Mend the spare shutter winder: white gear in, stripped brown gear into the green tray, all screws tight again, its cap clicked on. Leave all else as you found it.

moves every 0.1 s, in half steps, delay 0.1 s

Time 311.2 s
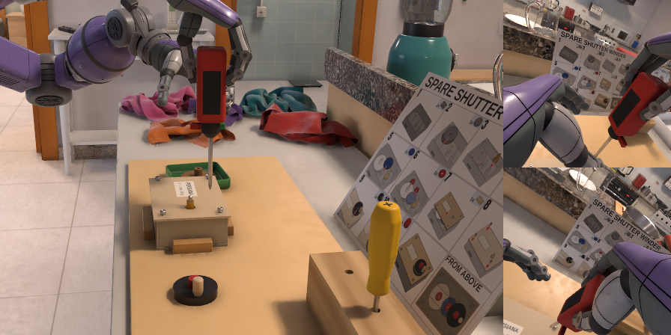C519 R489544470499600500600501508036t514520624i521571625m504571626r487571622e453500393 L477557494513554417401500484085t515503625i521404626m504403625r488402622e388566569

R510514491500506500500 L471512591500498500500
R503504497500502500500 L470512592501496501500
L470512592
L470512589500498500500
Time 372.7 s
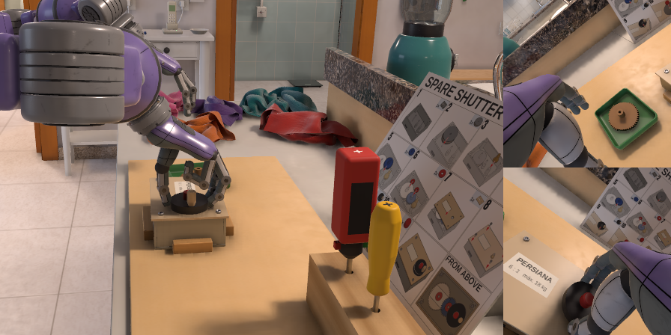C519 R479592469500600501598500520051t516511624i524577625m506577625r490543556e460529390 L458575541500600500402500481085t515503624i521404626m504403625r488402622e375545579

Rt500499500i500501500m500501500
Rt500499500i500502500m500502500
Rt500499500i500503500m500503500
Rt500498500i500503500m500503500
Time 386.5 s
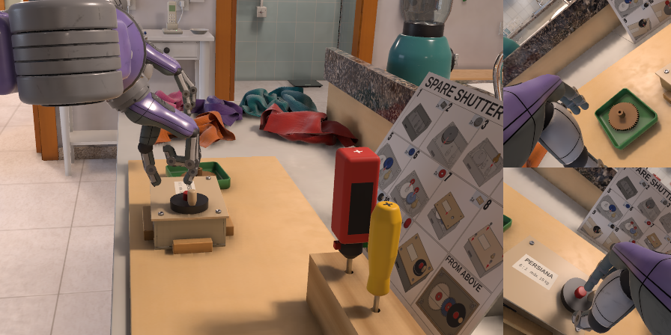C519 R472583468500600500598500520020t516523624i515571625m507544574r490540566e459523389 L458575541500600500402500481085t515503624i521404626m504403625r488402622e375545579

R499508499
R499516499
R497520500
R499516501
R500514500
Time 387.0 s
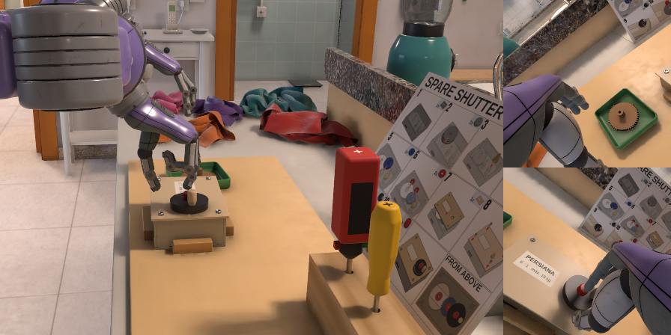C519 R472585468500600500598500520020t516523624i515571625m507544574r490540566e459525389 L458575541500600500402500481085t515503624i521404626m504403625r488402622e375545579

R500516500e501504501
R499520499e501502504 Le499494501
R499522499i500501501
hold
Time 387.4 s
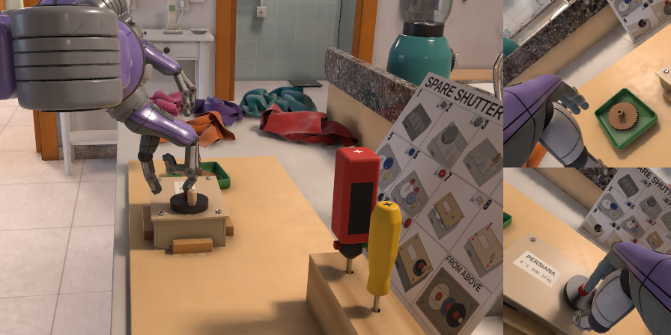C519 R472586468502600501598498520019t516523624i515569624m507544574r490540566e459525389 L458575541500600500402500481085t515503624i521404626m504403625r488402622e375545579

R496522498i500503502
hold
Ri501504502
hold
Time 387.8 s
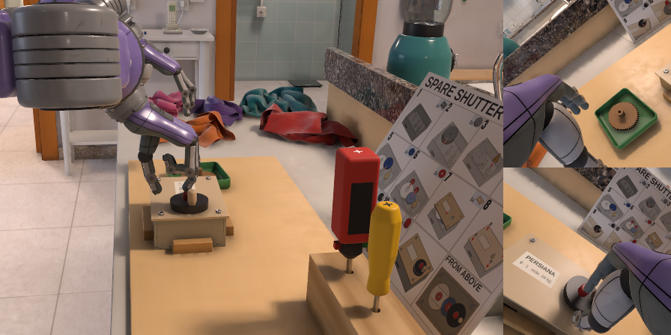C519 R472586468503600501598497519019t516523624i515568625m507544574r490540566e459525389 L458575541500600500402500481085t515503624i521404626m504403625r488402622e374545579

R497510497i501504502
R499496499i501505502
R507490502i500504501
R518486505
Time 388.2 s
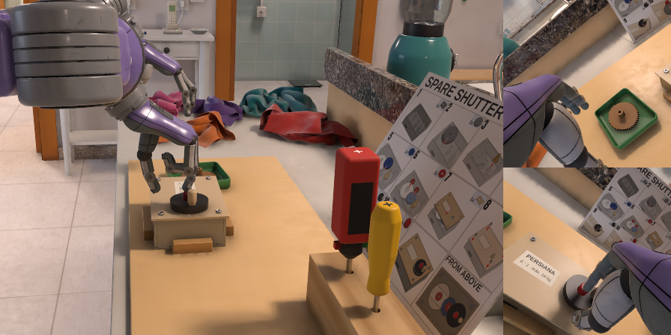C519 R472585468501600500598499520020t516523624i516572627m507544574r490540566e459524389 L458575541500600500402500481085t515503624i521404626m504403625r488402622e374545579

R527490506i499499499
R529498506i499497499
R525508504
R515514502
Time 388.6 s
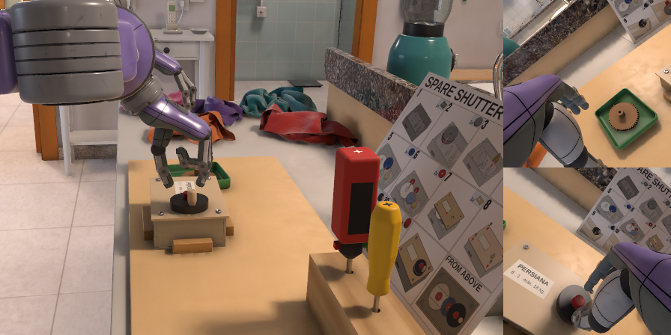C519 R477584469500600500598500520020t516523624i515571626m507544574r490540566e459523389 L458575541500600500402500481085t515503624i521404626m504403625r488402622e374545579

R506520500
R501520501
R500512500
R500504500
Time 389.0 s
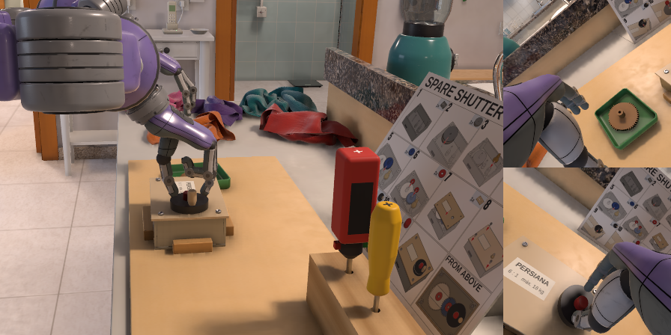C519 R479588469500600500598500520020t516523624i515571626m507544574r490540566e459526390 L458575541500600500402500481085t515503624i521404626m504403625r488402622e374545579

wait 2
Rt499502500i500496500
Rt499504500i500494500
Rt500504500i501494500
Rt500504500i501493500
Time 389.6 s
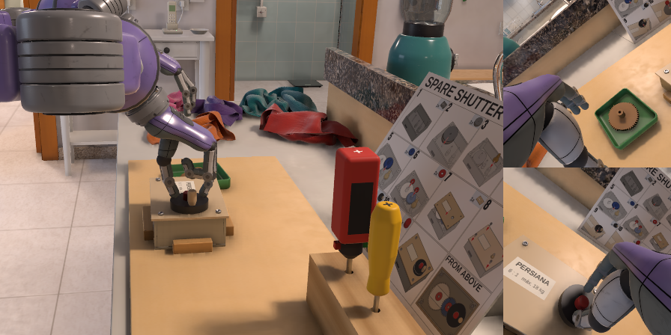C519 R479588469500600500598500520017t515524624i515568626m507544574r490540566e459526390 L458575541500600500402500481085t515503624i521404626m504403625r488402622e374545579

Rt500504500i501493500
Rt500504500i500494500
Rt500504500i500493500
Rt500504500i500498499
